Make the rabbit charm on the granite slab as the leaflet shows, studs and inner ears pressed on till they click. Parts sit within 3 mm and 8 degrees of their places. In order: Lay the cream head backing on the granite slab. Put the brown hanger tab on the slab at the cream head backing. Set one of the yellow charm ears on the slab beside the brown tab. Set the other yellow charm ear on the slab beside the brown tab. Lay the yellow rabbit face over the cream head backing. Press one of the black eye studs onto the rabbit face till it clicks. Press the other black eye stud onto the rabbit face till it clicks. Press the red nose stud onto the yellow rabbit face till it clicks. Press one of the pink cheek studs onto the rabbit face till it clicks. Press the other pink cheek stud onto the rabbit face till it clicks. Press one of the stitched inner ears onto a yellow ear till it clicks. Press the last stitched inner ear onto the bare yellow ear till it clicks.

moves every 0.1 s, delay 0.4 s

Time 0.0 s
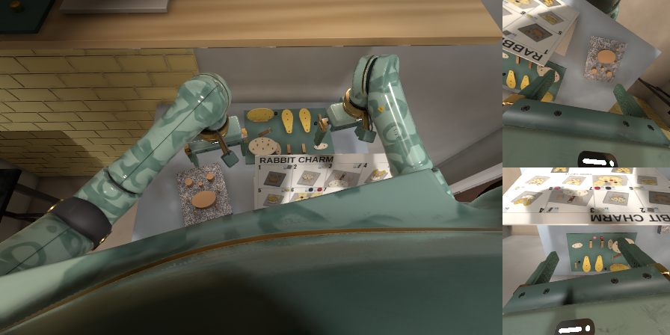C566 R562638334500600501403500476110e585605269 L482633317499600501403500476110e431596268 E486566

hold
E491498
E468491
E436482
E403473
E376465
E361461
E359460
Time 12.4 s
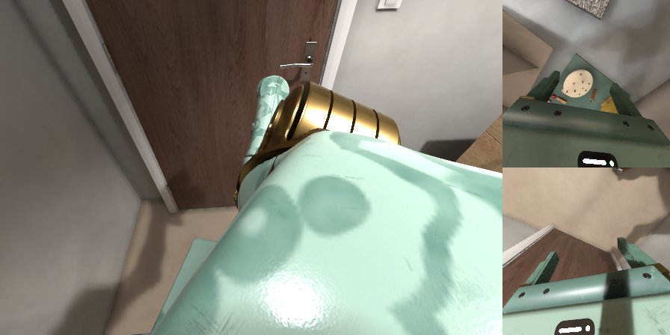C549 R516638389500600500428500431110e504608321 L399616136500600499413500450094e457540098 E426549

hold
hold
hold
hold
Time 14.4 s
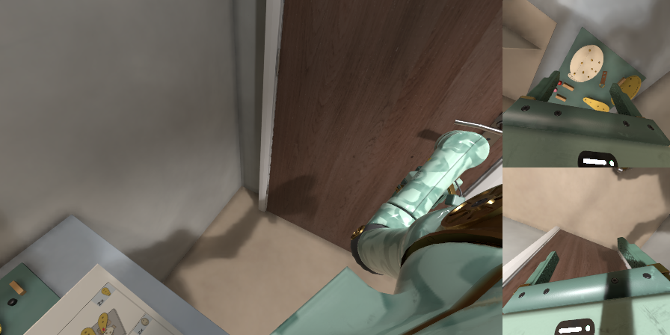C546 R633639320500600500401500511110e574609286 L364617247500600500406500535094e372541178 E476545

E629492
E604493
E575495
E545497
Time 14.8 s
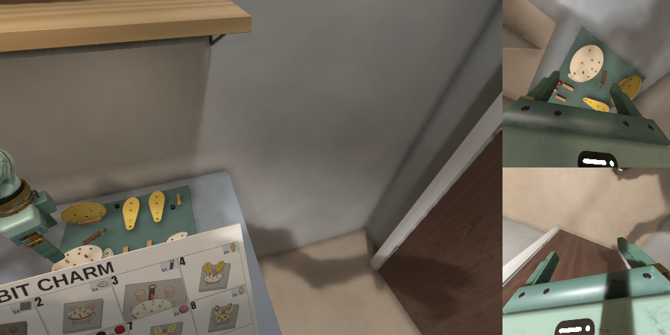C543 R660640211500600500432500574110e593610224 L409618332499600500452500588094e370542275 E517543

hold
hold
hold
hold
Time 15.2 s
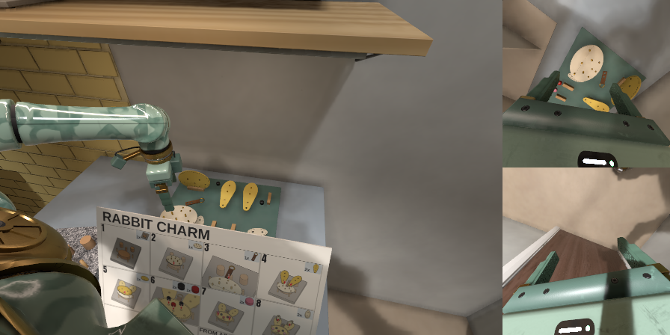C542 R642640153500600500464500593110e585611190 L454619358500600500488500599094e397543320 E538541

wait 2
L500505500
L499512500500501500500
L499522500
L499528499500502499500
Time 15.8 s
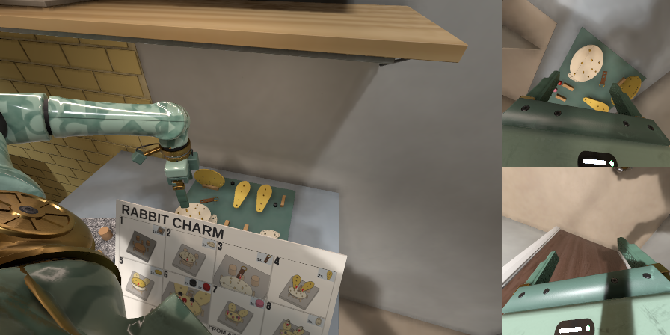C542 R640640149500600500467500594110e584611187 L458619360500600500491500600094e399543323 E540541

L499532499
L499531500
L500527499
L500522499
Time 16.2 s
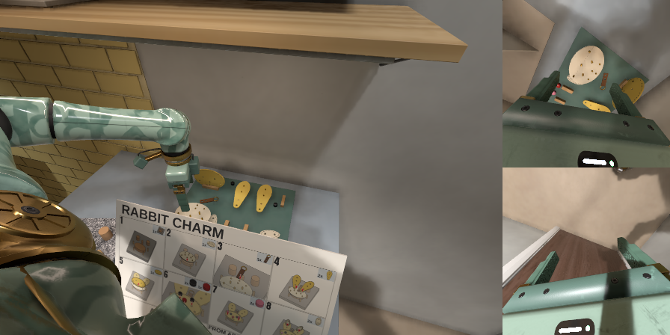C542 R640641149500600500467500594110e584611187 L458626360500600500492500600094e401546324 E540541

L500516500
L500511500
L500508500
L500507500
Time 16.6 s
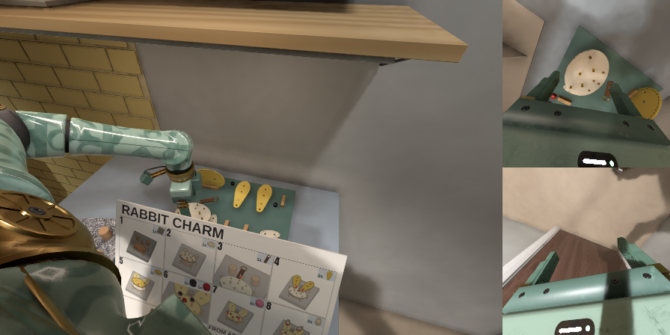C542 R640640149500600500467500594110e584611187 L457638359500600500493500600094e403551325 E540541

hold
L500501499500501500500
hold
L500499500500500500497
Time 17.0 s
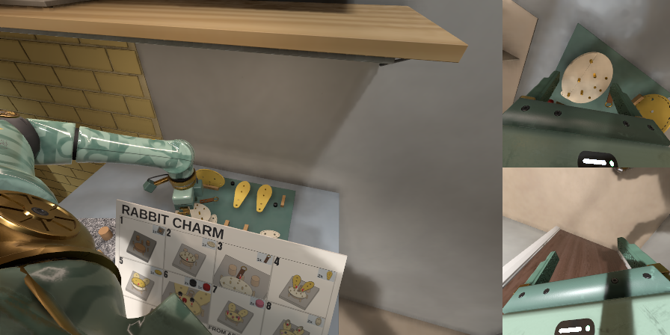C542 R640640149500600500467500594110e584611187 L457643360500600500493500600094e404554326 E540541

L500499500500500500496
hold
L500500500500500500497
hold
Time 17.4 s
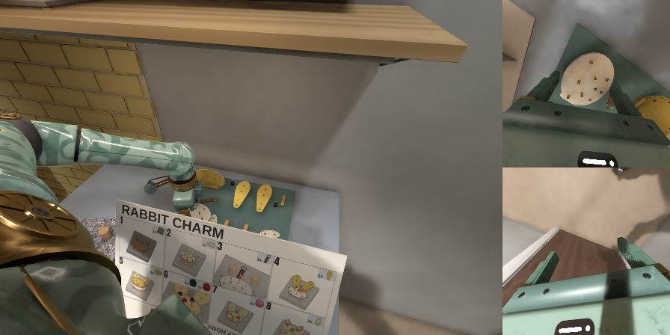C542 R640641149500600500467500594110e584611187 L457644359500600500494500600094e404554326 E540541

L500500500500500500497
hold
hold
hold
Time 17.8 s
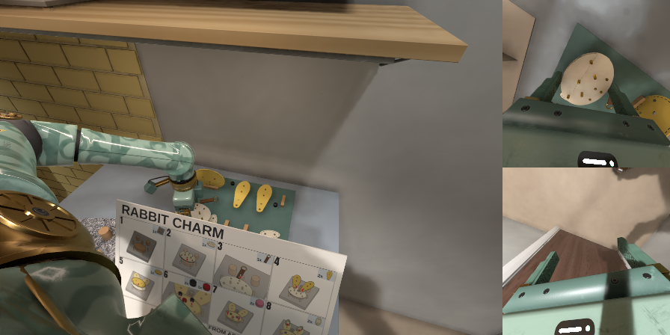C542 R640641149500600500467500594110e584611187 L458644360500600500494500600087e404554326 E540541

hold
L494492500500499500497
L486485500500498500496
L469481499500497500500
L453480497500495500500
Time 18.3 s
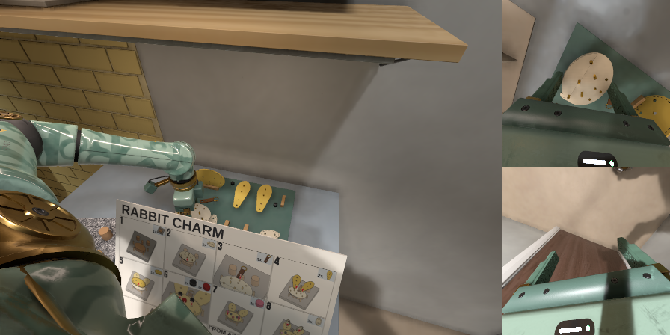C542 R640641149500600500467500594110e584611187 L458644360500600500494500600084e404554326 E540541

L443483494500495500500
L440486490500495500500
L441490484500495500500
L443492478500494500500e490465476
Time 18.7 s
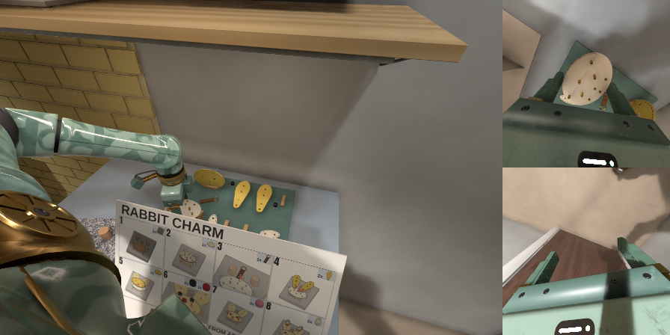C542 R640641149500600500467500594110e584611187 L445637359500600500489500599081e398542321 E540541

L446494471500494500500e491470474
L449495465500494500500e493473475
L454498459500495500500e494476475
L458499455500495501500e495480476
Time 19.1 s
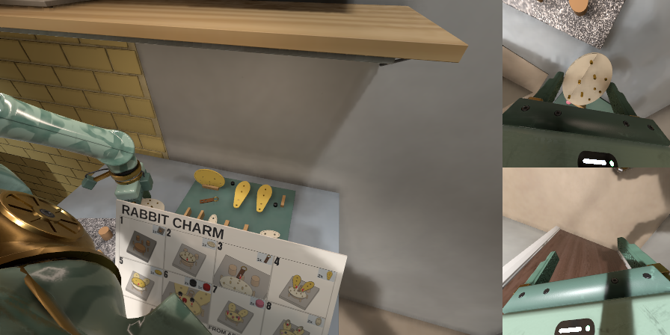C542 R640641149500600500467500594110e584611187 L420633353500600500481500598081e393524312 E540541

L466502456499495501500
L473504461499496500500
L482506473500497500500
L491506484
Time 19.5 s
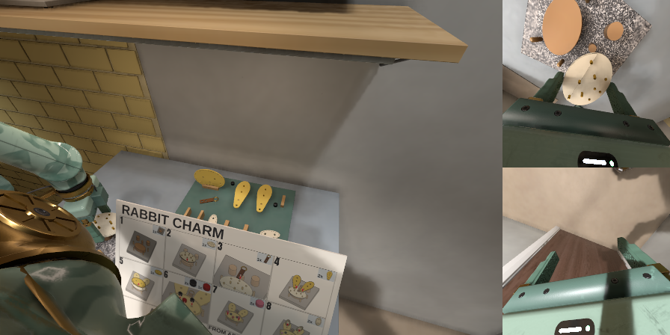C542 R640641149500600500467500594110e584611187 L400632336500600501474499596081e390514301 E540541

L496504493
L499502497499500500500
hold
L500500500
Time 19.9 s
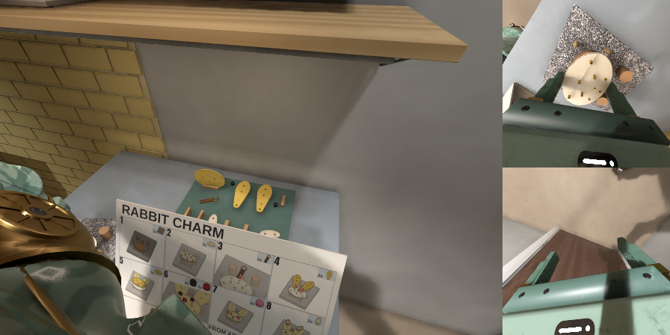C542 R640640149500600500467500594110e584611187 L391634324500600501469499595081e389512296 E540541

hold
hold
hold
L499504499
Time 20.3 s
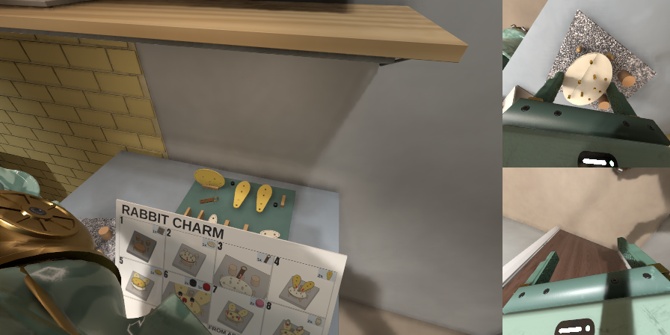C542 R640640149500600500467500594110e584611187 L391634323500600500469500595081e389512296 E540541

L499508499
L499509500
L499508500500500501500
L500507499
L500506499
hold
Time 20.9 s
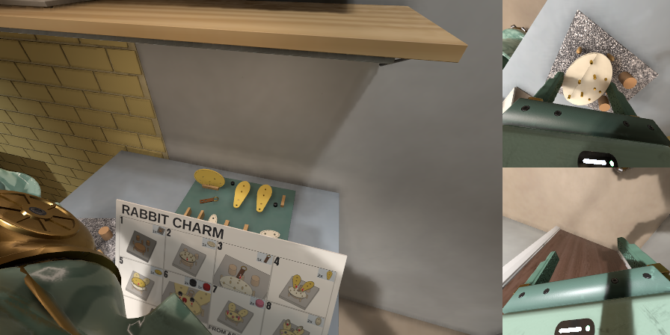C542 R640640149500600500467500594110e584611187 L391637323500600500469500595081e388514298 E540541

L500501500
hold
hold
hold
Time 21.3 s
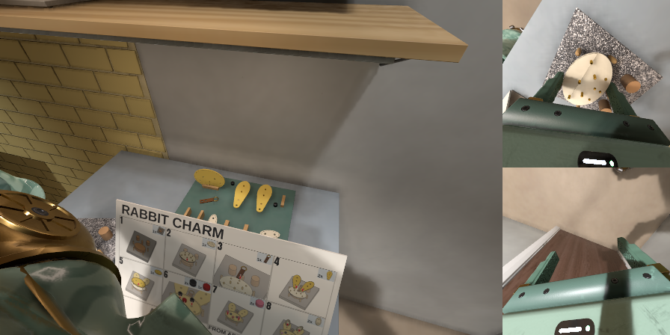C542 R640641149500600500467500594110e584611187 L391639323500600500469500595081e389516300 E540541

L500500500500500500490
L500499500500500500510
hold
hold
hold
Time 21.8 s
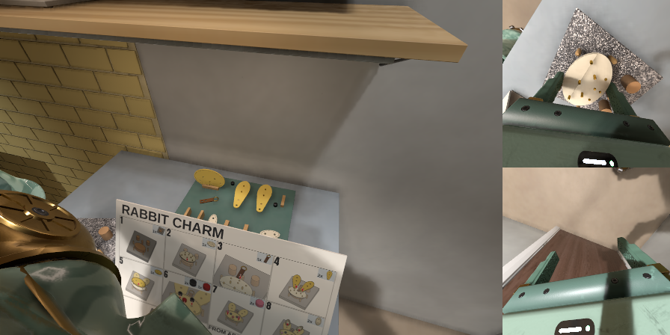C542 R640641149500600500467500594110e584611187 L391639323499600500469500595081e389516300 E540541

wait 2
L501492501
L504484504500503500478
L515483517500514499500
L527488531500525499500
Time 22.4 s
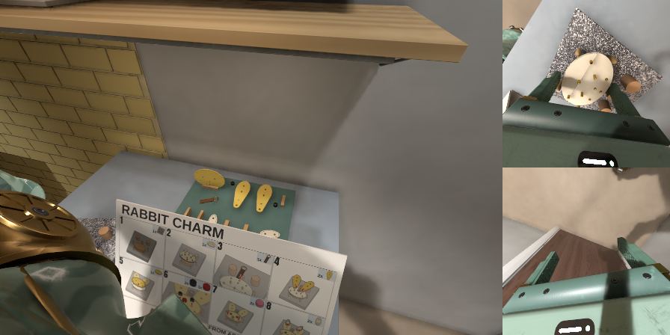C542 R640640149500600500467500594110e584611187 L391639323499600500469500595091e389515300 E540541

L535493538500530500500
L539496541500530500500
L541498540500528500500
L542500539500527500500e502527520
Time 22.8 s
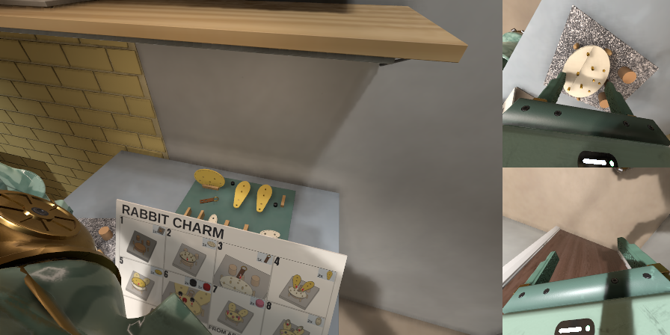C542 R640641149500600500467500594110e584611188 L395634328500600500483500598069e389513299 E540541

L543502537500527500500
L545503536500527499500
L546503534501527499500
L547504532501527500500
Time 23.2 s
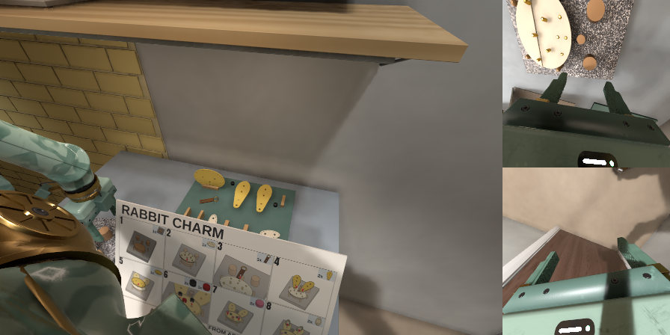C542 R640641149500600500467500594110e584611187 L412632345499600500526501597069e391522307 E540541

L548505530501527500500
L549506529500527500500
L550508527500527500500
L550510525501527499500
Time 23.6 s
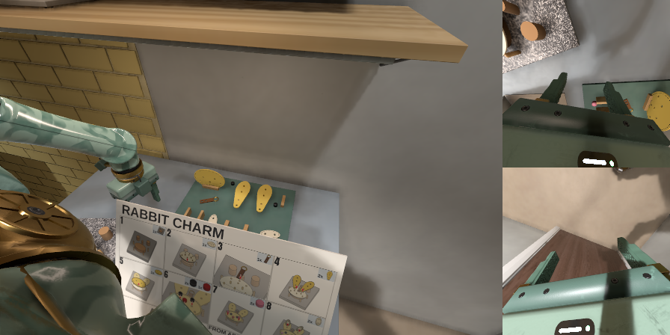C542 R640641149500600500467500594110e584611187 L432633360500600500562500578069e395536318 E540541

L544511520501525499500
L536512516501521500500
L523511510501513500500
L512509505501506500500
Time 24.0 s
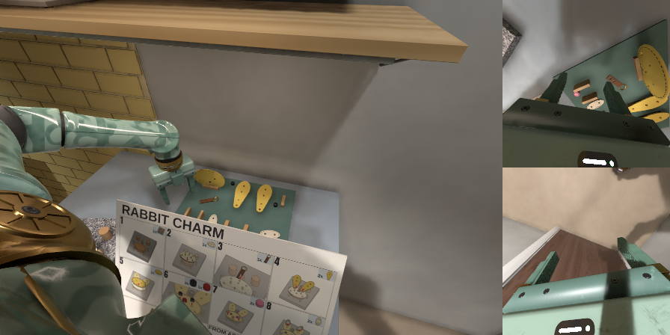C542 R640641149500600500467500594110e584611187 L453636372499600499588501547069e407554328 E540541

L504506502
L501503501
L500501500500500499500
hold
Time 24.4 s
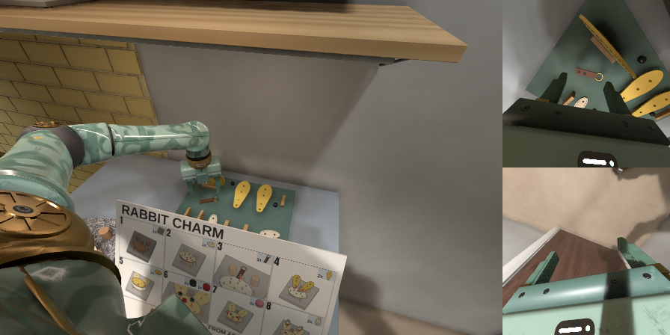C542 R640641149500600500467500594110e584611187 L466641378500600500597501523069e416563332 E540541

L499499500500500500500
hold
hold
hold
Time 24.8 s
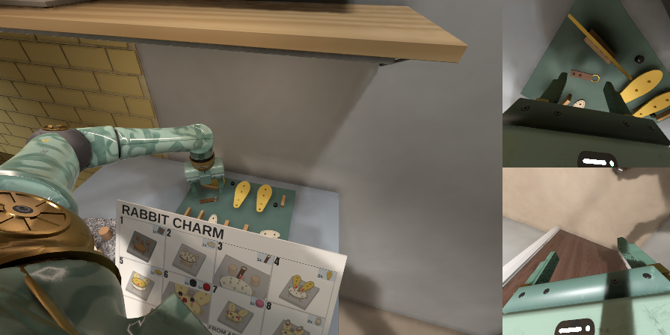C542 R640641149500600500467500594110e584611187 L467643378500600500598500522069e416564332 E540541

L500500499e500494502
Le501490504
Le502488505
Le503489505
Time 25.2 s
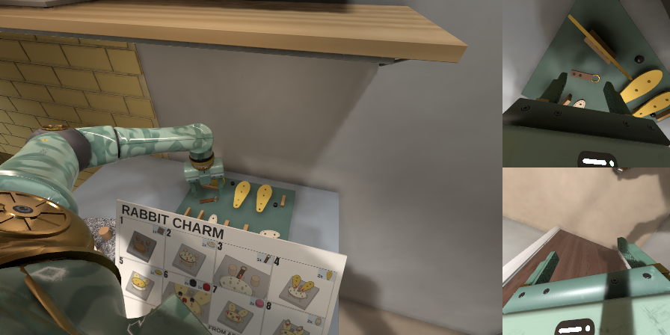C542 R640641149500600500467500594110e584611187 L467642378500600500598500522069e417564332 E540541

Le502488504
Le503490504
Le503489504
Le503488504
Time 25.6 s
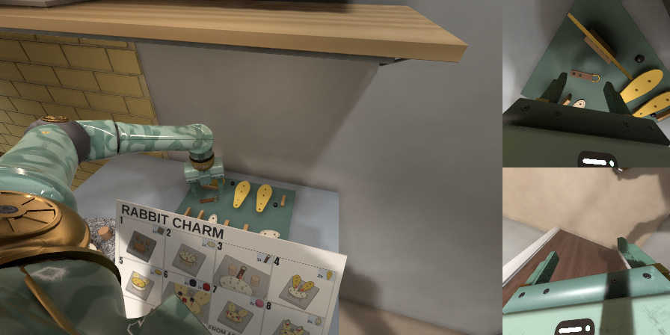C542 R640640149500600500467500594110e584611187 L467642378500600500598500522069e417559334 E540541

hold
hold
hold
L499505499500501500500
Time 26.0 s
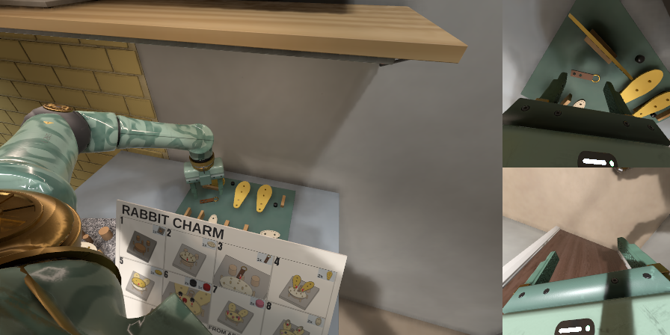C542 R640641149500600500467500594110e584611187 L467642378500600500598500522069e419554336 E540541

L499510498500502500500
L500512498
L500512499500501500500
L499510500
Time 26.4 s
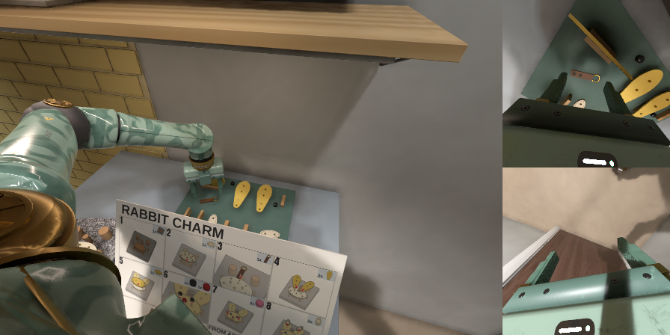C542 R640640149500600500467500594110e584611187 L467643378500600500598500521069e419554336 E540541

L500507500
L500504500
hold
hold
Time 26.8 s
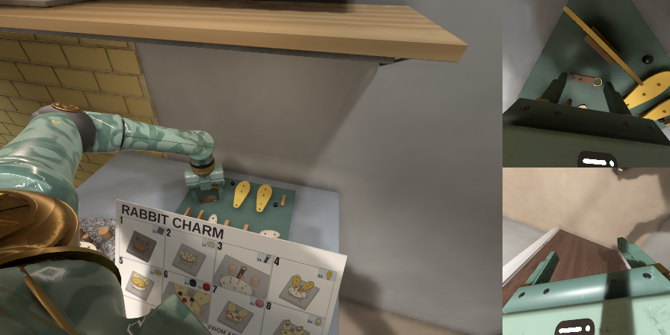C542 R640640149500600500467500594110e584611187 L467649378500600500598500519069e420556336 E540541

L499500500500500500497
hold
L500500499500500500497
hold
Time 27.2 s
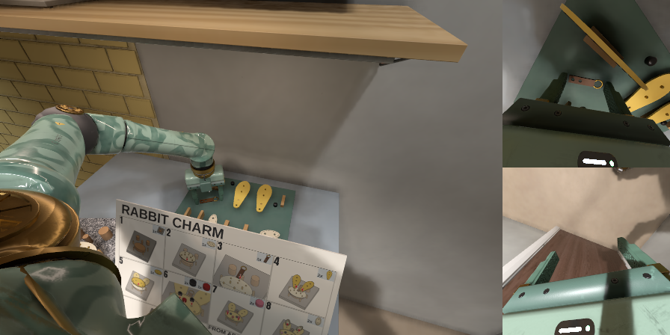C542 R640640149500600500467500594110e584611187 L467649378500600500598500519069e421557336 E540541

L500500500500500500497
hold
hold
hold
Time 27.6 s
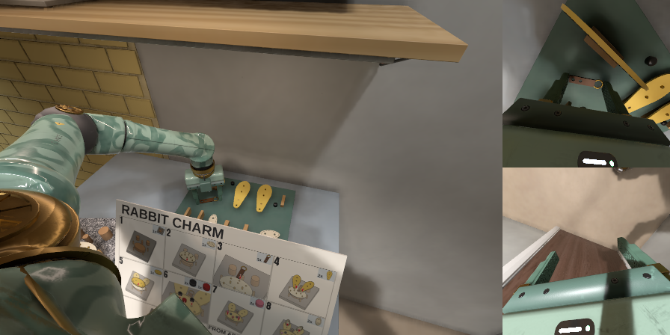C542 R640640149500600500467500594110e584611187 L467649378500600500598500519062e421557336 E540541

L502500495
L505499490
L507499486
L507499485
L506500486
L505500489e499496500
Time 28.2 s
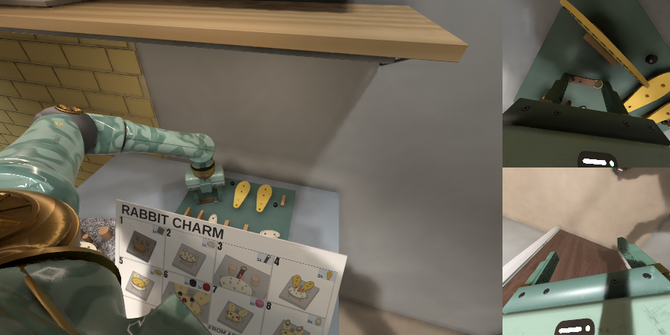C542 R640640149500600500467500594110e584611187 L468649376500600500598500519062e420557336 E540541

L503500494
L501499498
hold
hold
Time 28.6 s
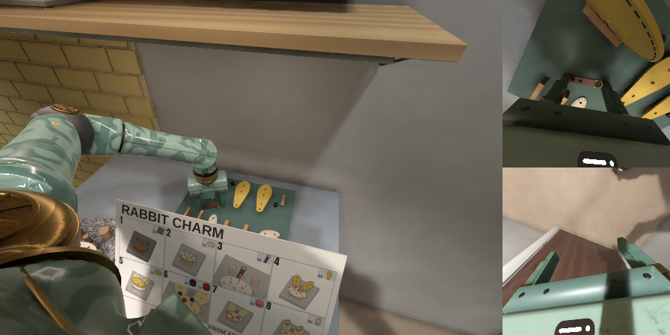C542 R640640149500600500467500594110e584611187 L471649370500600500598500519062e419556336 E540541

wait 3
L500499500500500500490
L500499500500500500490
L500499500500500500490
L500499499500500500510
L500499499500500500506
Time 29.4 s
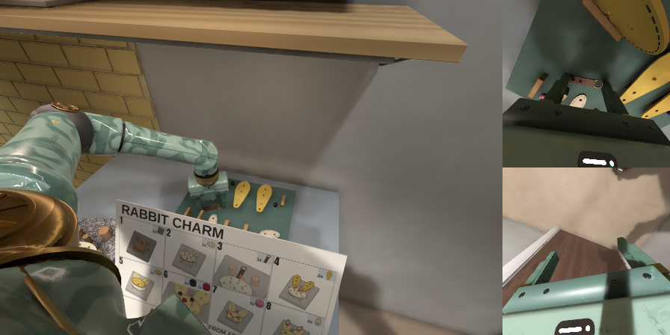C542 R640640149500600500467500594110e584611187 L471649370500600500598500519062e420555336 E540541

hold
hold
hold
hold
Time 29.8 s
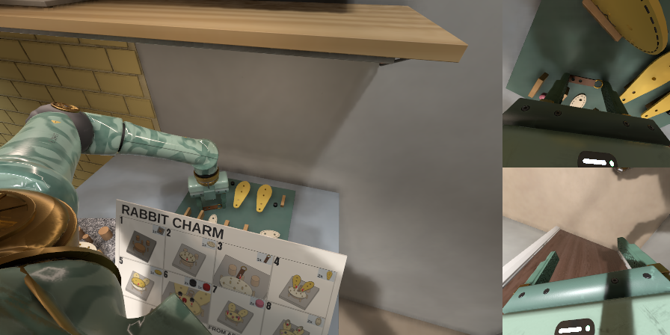C542 R640640149500600500467500594110e584611187 L471649369500600500598500519071e419555336 E540541

L500491500500499500500
L499481500500495500460
L499473500500482500460
L499469500500468500464
L498474500500459501500
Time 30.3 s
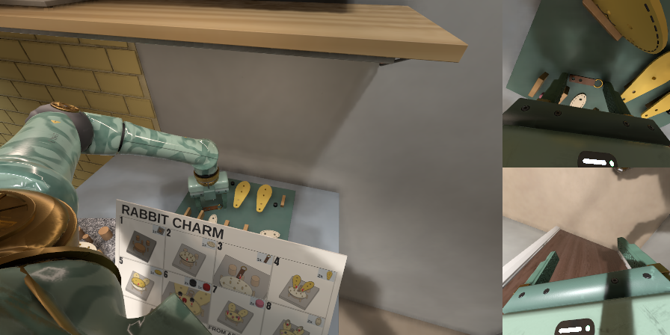C542 R640640149500600500467500594110e584611187 L471648369500600500598500520067e419555336 E540541

L497483499499456501500
L498491499499456500500
L498497499500456500500
L497502499500456501500
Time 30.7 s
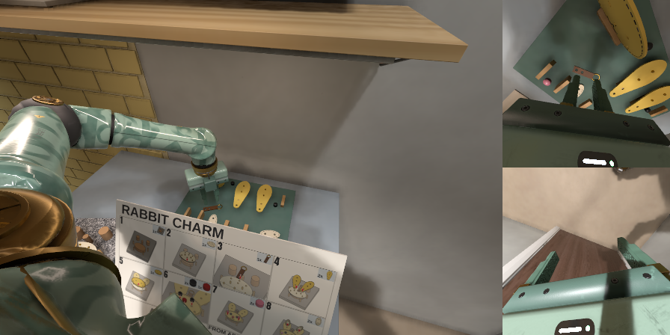C542 R640640149500600500467500594110e584611187 L471637370500600500586500551022e415551334 E540541

L497507499500457501500
L497512500500461500500e503500502
L498516500500467500500
L499516500500480500500
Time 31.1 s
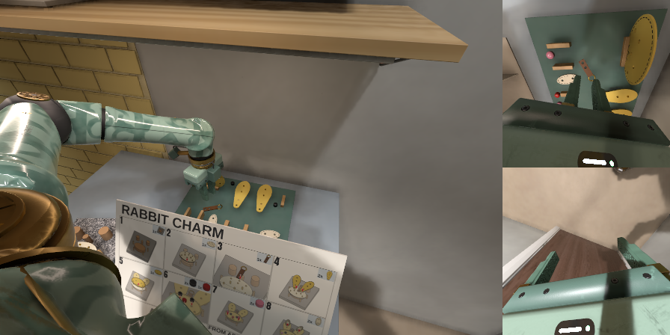C542 R640640149500600500467500594110e584611187 L470634369500600500537500593022e413550333 E540541

L499514499500491500500
L500508499
hold
L499500500500500500500
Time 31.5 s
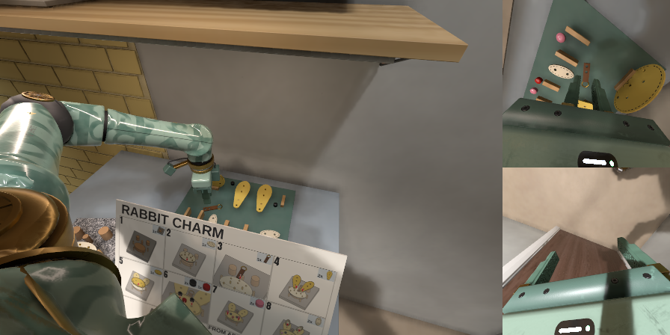C542 R640640149500600500467500594110e584611187 L469639369500600500485500599022e415551334 E540541

hold
hold
hold
hold
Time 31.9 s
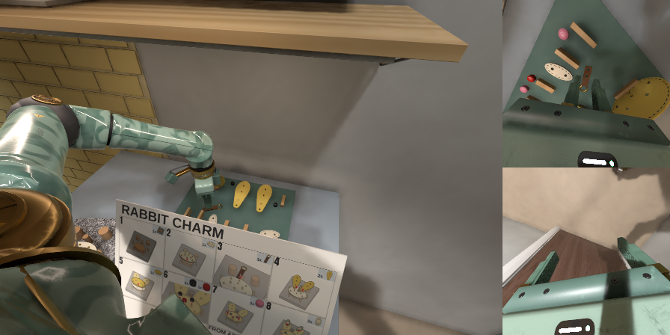C542 R640640149500600500467500594110e584611187 L469642369500600500481500598022e416552334 E540541

L501505500500499500500
L502510500
L501513501500499500500
L501512501
L500510500
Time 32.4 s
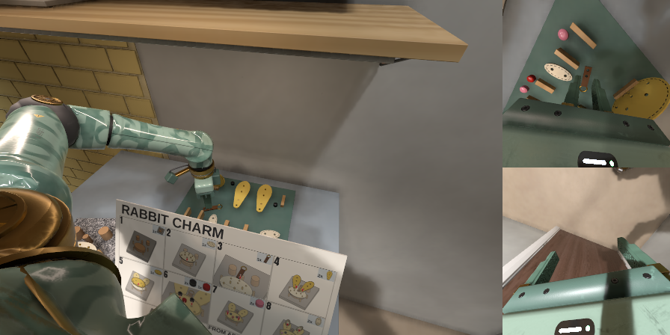C542 R640640149500600500467500594110e584611187 L469643369500600500480500598022e416552335 E540541

L501507499
hold
L500501500
hold
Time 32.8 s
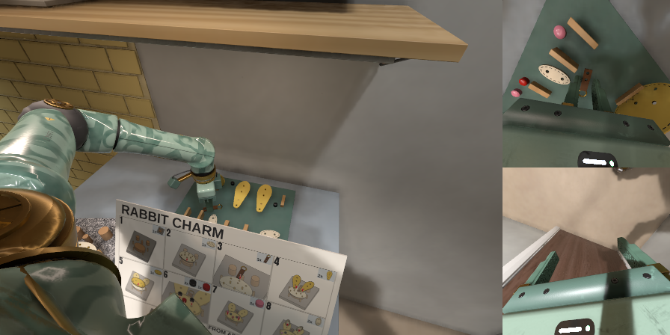C542 R640640149500600500467500594110e584611187 L469648369500600500479500598022e418554336 E540541

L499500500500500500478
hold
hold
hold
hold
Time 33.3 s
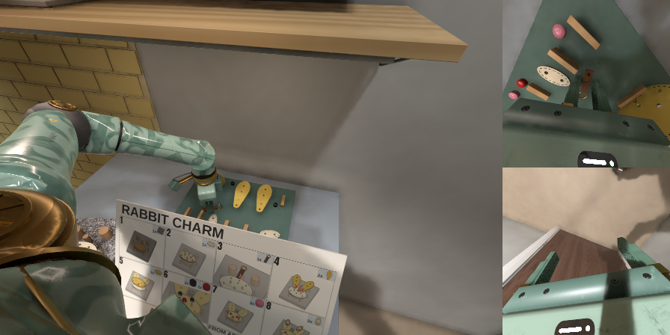C542 R640640149500600500467500594110e584611187 L469649369500600500479500598021e419554336 E540541

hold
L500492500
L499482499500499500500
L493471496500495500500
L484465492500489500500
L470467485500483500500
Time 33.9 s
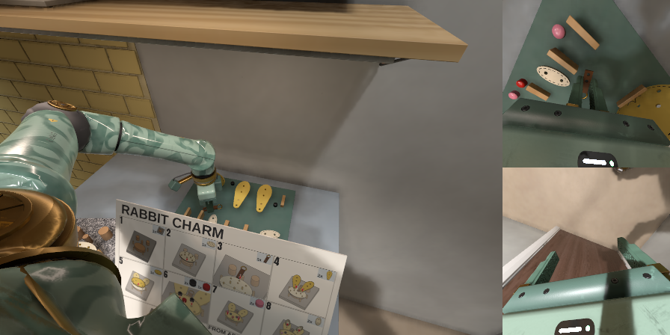C542 R640640149500600500467500594110e584611187 L469648369500600500479500598013e418554335 E540541

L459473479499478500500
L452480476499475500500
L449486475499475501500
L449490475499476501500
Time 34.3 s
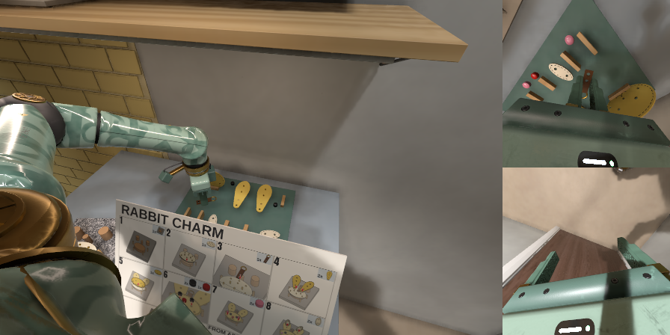C542 R640640149500600500467500594110e584611187 L462635366500600501465499594014e407548329 E540541

L449492475500476500500e470488457
L448494474500476500500e472489452
L449496474499476500500e478489455
L449498474499476501500e483488457
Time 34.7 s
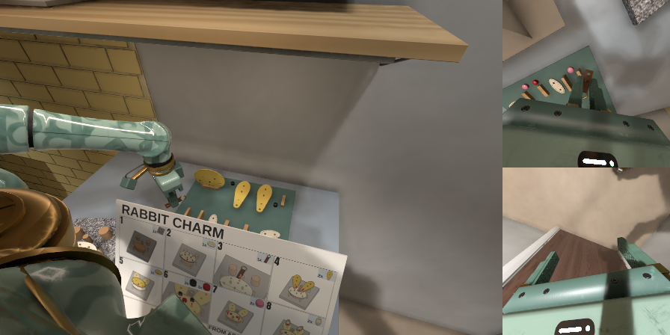C542 R640640149500600500467500594110e584611187 L441628356500600500434500575013e392541313 E540541

L449499475500476500500e486489456
L449503475500476500500e490490460
L450505475500476500500e493492464
L456508479500478501500e496495472
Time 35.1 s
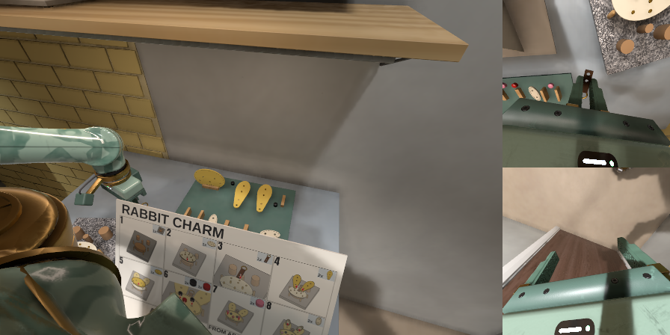C542 R640640149500600500467500594110e584611187 L419626345500600500412500547013e381536294 E540541

L464511483500481501500e497499479
L477512489500488501500
L489510495500495500500
L496506498
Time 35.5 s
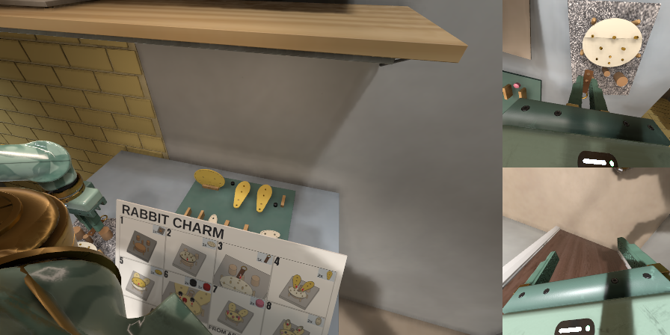C542 R640641149500600500467500594110e584611187 L398629335500600500401500514013e378533278 E540541

L498502499
L499500500500499500500
hold
hold
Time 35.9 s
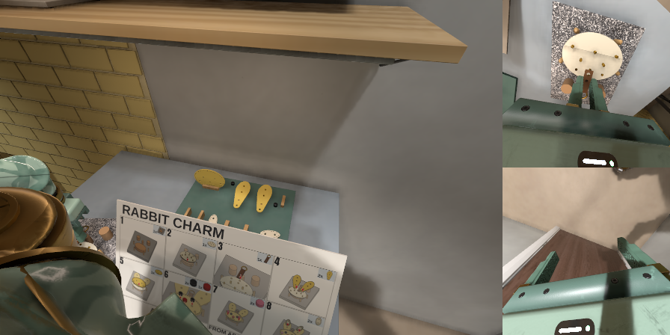C542 R640641149500600500467500594110e584611187 L392633332500600500400500502013e378534275 E540541

hold
hold
L500504500500501500500
L499509500
L499510500
